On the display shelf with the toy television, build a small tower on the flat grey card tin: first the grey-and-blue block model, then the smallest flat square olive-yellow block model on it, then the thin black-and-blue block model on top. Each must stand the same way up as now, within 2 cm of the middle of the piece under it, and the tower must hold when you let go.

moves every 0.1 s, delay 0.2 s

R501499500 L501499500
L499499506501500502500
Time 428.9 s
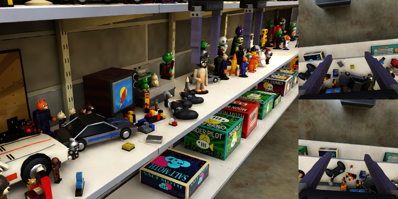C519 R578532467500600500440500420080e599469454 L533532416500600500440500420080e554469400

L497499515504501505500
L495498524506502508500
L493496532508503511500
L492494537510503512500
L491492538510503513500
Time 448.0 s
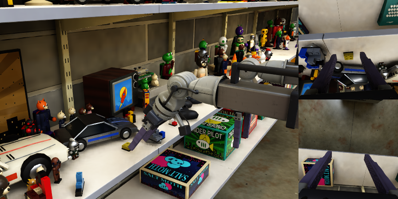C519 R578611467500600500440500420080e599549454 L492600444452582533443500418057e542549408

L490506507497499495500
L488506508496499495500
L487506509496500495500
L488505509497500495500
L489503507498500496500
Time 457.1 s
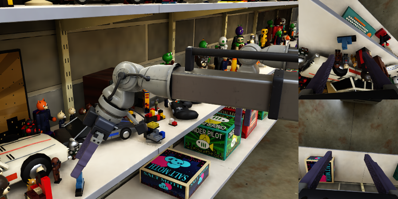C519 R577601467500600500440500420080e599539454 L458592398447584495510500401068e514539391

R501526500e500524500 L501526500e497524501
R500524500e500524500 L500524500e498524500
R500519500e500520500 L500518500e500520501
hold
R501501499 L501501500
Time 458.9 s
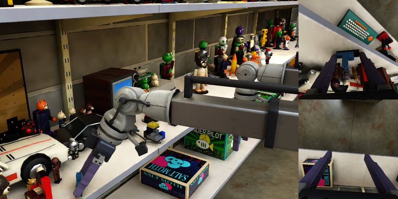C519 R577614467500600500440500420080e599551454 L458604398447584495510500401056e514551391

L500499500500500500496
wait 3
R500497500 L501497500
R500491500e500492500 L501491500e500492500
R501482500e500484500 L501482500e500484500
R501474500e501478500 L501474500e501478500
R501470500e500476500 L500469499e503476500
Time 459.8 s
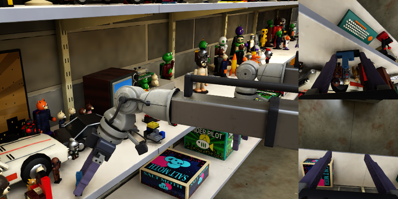C519 R577612467500600500440500420080e599548454 L458602398447585495510500401055e514548391

R501469500e500476500 L500469500e504476500
R501469500e500477500 L501470500e502477500
R501473500e500477500 L501475500e499477500
R500481500e500482500 L501483500e496482500
hold
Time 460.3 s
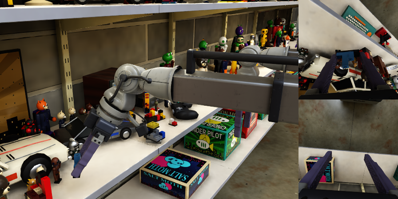C519 R578599467500600500440500420080e599535454 L458589398445584495510500401055e515535391

hold
hold
L507499510500504500500
L515499522500508500500
L524499535500512500500
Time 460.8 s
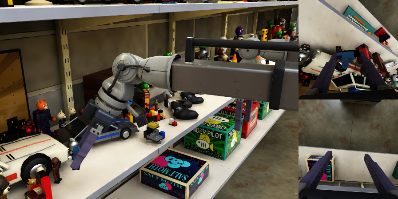C519 R577596467500600500440500420080e599533454 L458586398447585495510500400055e515533391

R501499500 L529499542500515500500
L531499545500516500500
L530498545500516500500
L531499546500517500500
L531499545500517500500
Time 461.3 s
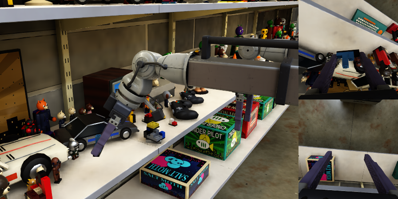C519 R577596467500600500440500420080e599533454 L471586418447585507486500401055e527533402

L531499545501516500500
L530499545501516500500
L531499545500516500500
L532499545500517500500
L532499545501517500500
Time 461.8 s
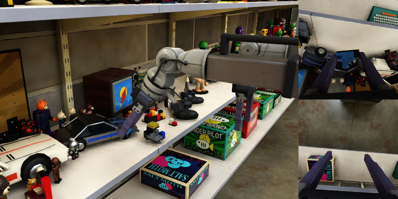C519 R577596467500600500440500420080e599533454 L487586441451585522458500409055e539533414

L530499543501516500500
L524499534500512500500
L517499524500509500500
L509499512
hold
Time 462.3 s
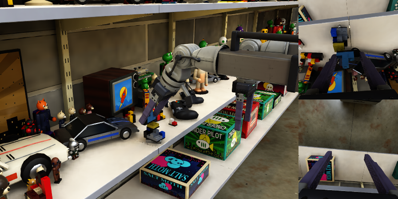C519 R578596467500600500440500420080e599533454 L502586462459585533436499423055e547533424

hold
hold
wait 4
R501501500 L500500500
R501505500e500506500 L500504500e500506499
R500508499e500509500 L501508500e500509499
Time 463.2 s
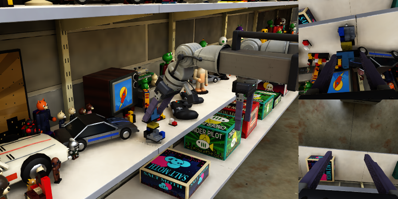C519 R578596467500600500440500420080e599533454 L503587464460585535434500424055e547533425

R500506499e500507500 L501506499e500507499
hold
hold
L500498500500500500521
L500499500
hold
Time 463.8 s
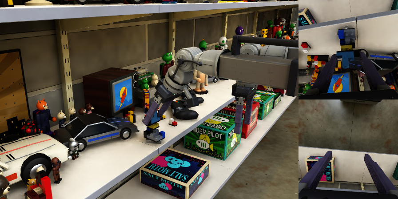C519 R578599467500600500440500420080e599536454 L503589463460585535434500424055e547536424

hold
hold
hold
hold
L505498496501500501500
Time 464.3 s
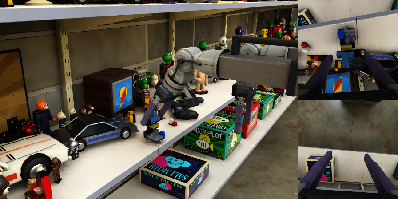C519 R578599467500600500440500420080e599536454 L503589463460585535434500424076e547536425

L511497491
L518495485502500503500
L523494481503500504500
L527493478503500504500
L527493477503500504500
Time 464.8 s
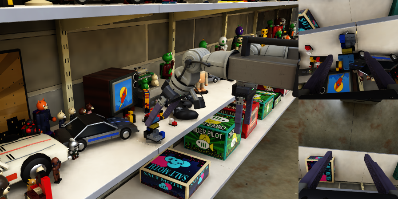C519 R578599467500600500440500420080e599536454 L509588458457582537434500424076e555536418

L523494480503500503500
L517495485503500502500
L510497492
L505498497
hold
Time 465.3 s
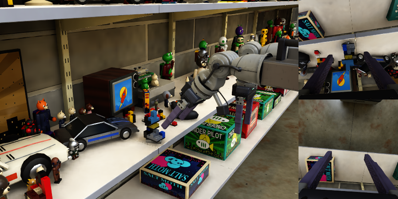C519 R578599467500600500440500420080e599536454 L519585449453579541434500424076e567536407

hold
hold
hold
hold
hold
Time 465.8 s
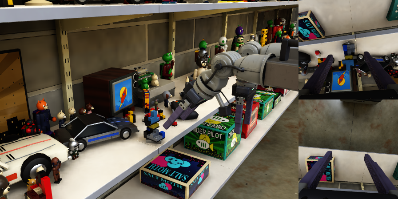C519 R578599467500600500440500420080e599536454 L520585449453579541434500424076e567536407

hold
hold
hold
hold
hold
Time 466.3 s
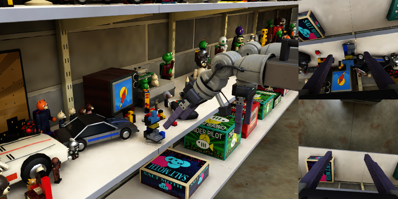C519 R578599467500600500440500420080e599536454 L520585449453579541434500424076e567536407

done
